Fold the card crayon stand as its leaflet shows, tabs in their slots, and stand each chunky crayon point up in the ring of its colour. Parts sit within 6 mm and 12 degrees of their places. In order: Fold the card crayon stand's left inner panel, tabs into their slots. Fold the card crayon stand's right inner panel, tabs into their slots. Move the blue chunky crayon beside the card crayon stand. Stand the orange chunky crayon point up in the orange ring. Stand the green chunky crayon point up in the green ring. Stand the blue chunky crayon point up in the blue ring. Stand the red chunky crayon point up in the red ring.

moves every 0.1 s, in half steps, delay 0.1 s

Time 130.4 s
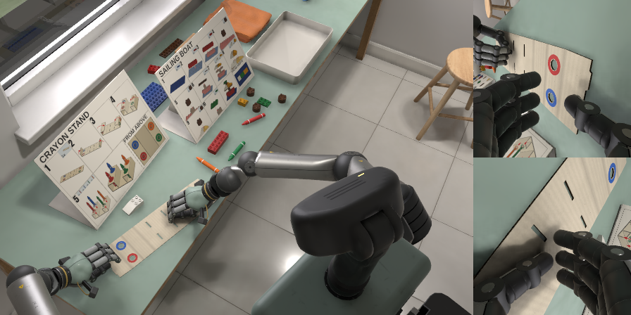C552 R458829445429570491431428490002t500492643i523511647m500511647r477511647e584767444 L415823401560558556458582460024t500522645i523480646m500480646r477480646e420743311

R506528484t500468507 L501500506
R506526484 L499502509502502499500
R506526484 L499502509
R506526484 L500502511
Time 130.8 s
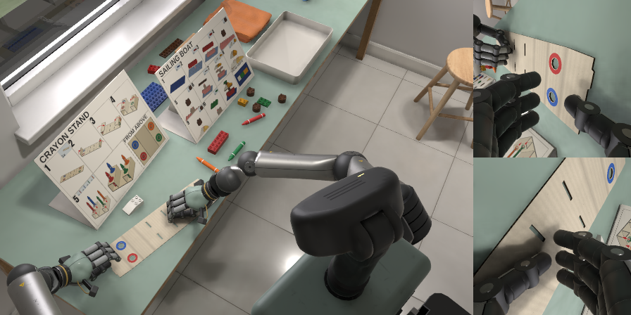C552 R458828445429570491431428490003t500490643i523511647m500511647r477511647e584767444 L414823402560557556458582461024t500522645i523480646m500480646r477480646e420743313

R506524484t500469506 L500502511
L501504506
R509526485 L499506503
Rt500472506 L503508501
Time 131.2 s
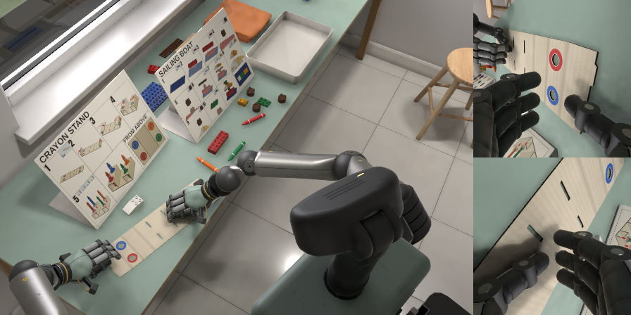C552 R458828445429569491431428490006t500488644i523511647m500511647r477511647e584767444 L414824404560557556458582461024t500522645i523480646m500480646r477480646e421743317

R509526485 L502508499
Rt500473506 L501508497
L501508497
Rt500474505 L502508499
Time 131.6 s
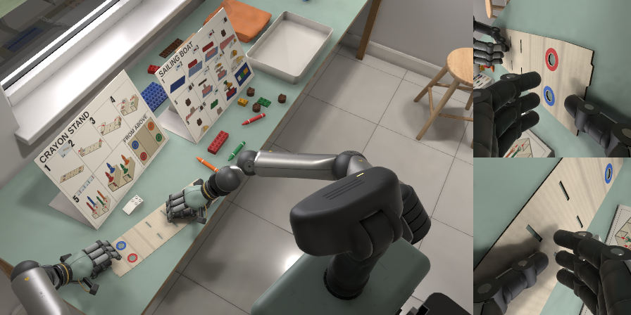C552 R458828445429569491431428490006t500487644i523511647m500511647r477511647e584767444 L414826404560557556458582461024t500522645i523480646m500480646r477480646e422744318

R511524484 L502508499
Rt500475505 L502498499
R510526487t500476505 Lt500502501
Rt500477505
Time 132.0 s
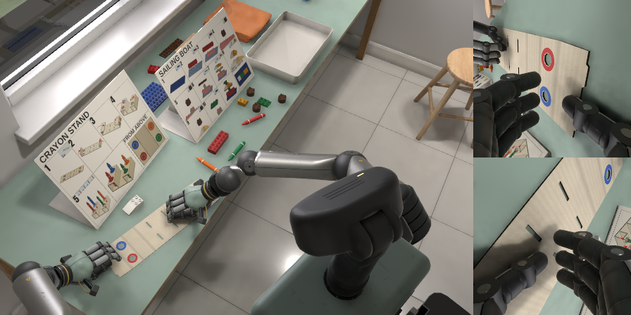C552 R458828445429569491431428490007t500486644i523511647m500511647r477511647e584767444 L414827404560557556458582461022t500520644i523480646m500480646r477480646e423744319

hold
Rt500478506
hold
Rt500479506 L501498497
L493494490
R508524488t500479505 L487494484t500501500
L486498487
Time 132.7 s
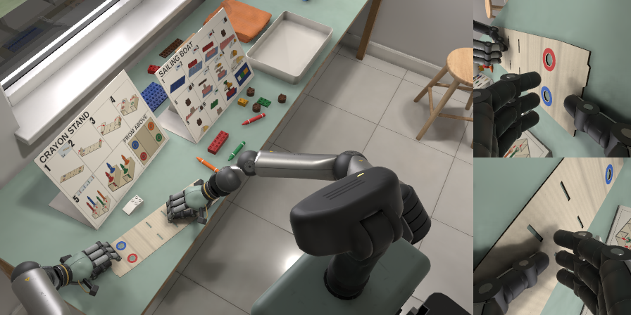C552 R458828445429570491431428490005t500488644i523511647m500511647r477511647e584767444 L414826403560557556458582461024t500521645i523480646m500480646r477480646e422744318

L492504491498500501500
Rt500479505
hold
Rt500479505
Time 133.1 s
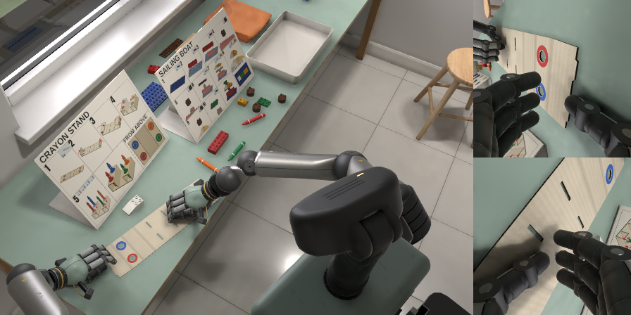C552 R458828445429570491431428490005t500488644i523511647m500511647r477511647e584767444 L411827401560558555458582461024t500522645i523480646m500480646r477480646e422743319

hold
Rt500480505
hold
R508524488 L501500497
L501502497
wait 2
Rt500479506
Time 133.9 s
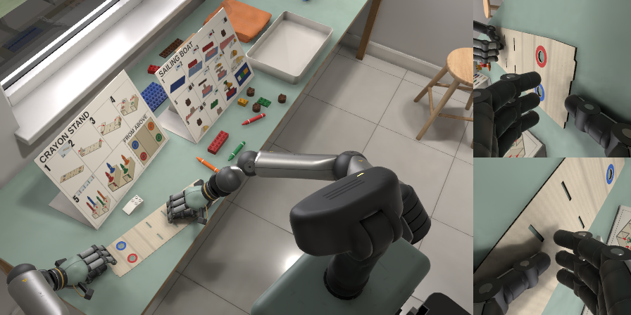C552 R458828445429570491431428490004t500489644i523511647m500511647r477511647e584767444 L411827401560558555458582461024t500522645i523480646m500480646r477480646e422744319

L503498501
L505498502
L505500502
L505500502
L508498503
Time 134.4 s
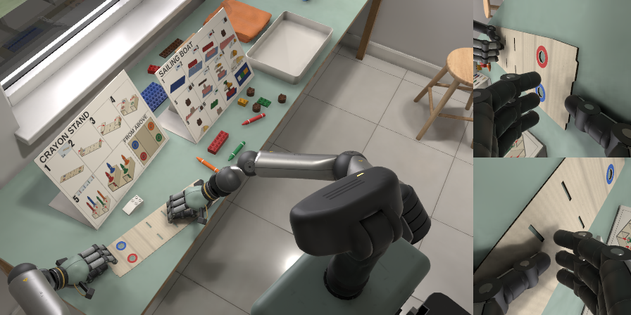C552 R458828445429570491431428490004t500489644i523511647m500511647r477511647e584767444 L412827402560558555458582461024t500522645i523480646m500480646r477480646e423744319

L508498503
L506500504
L506498504
L508498503
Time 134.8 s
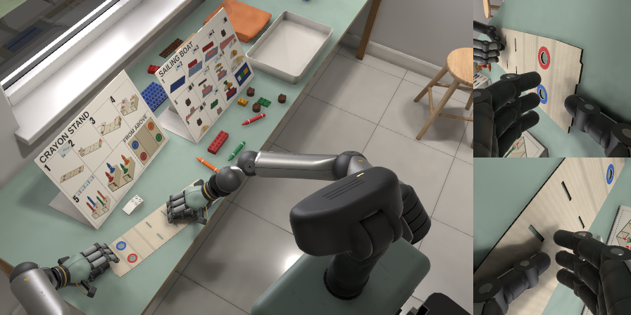C552 R458828445429570491431428490004t500489644i523511647m500511647r477511647e584767444 L413827403560558555458582460024t500522645i523480646m500480646r477480646e423744319

L502500499
L501500497t500499500
Lt500499500
hold
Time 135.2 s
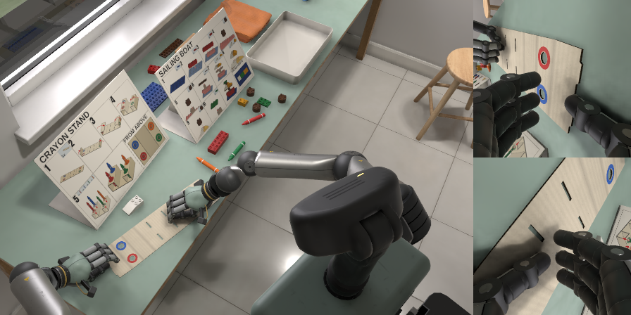C552 R458828445429570491431428490004t500489644i523511647m500511647r477511647e584767444 L413827403560558555458582461024t500522645i523480646m500480646r477480646e423744319

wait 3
L504496500503500501500
Rt500479507 L504492500
L505488502t500498500
L505484502
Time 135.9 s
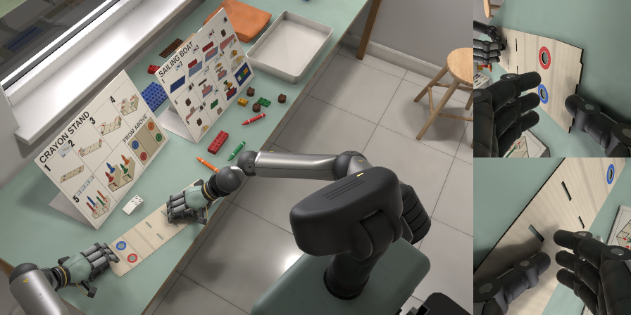C552 R458828445429570491431428490004t500489644i523511647m500511647r477511647e584767444 L413827403560558556457582461025t500523645i523480646m500480646r477480646e422744318

L506482504t500498500
L509482507t500497500
Rt500478505 L512482508
L516482511
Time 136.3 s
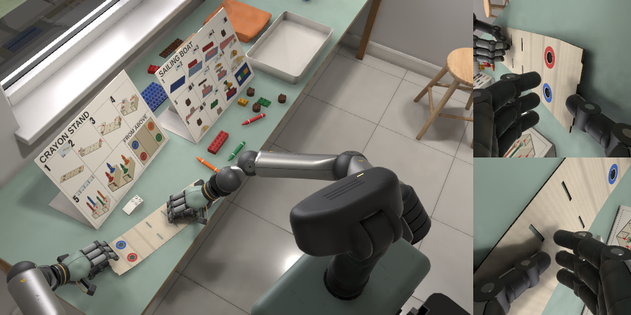C552 R459828445429570491431428490004t500489645i523511647m500511647r477511647e584767444 L413824403559558556457582461026t500524646i523480646m500480646r477480646e421743316

L519484514t500495499
L522486516
L523488518
L527490521t500494499
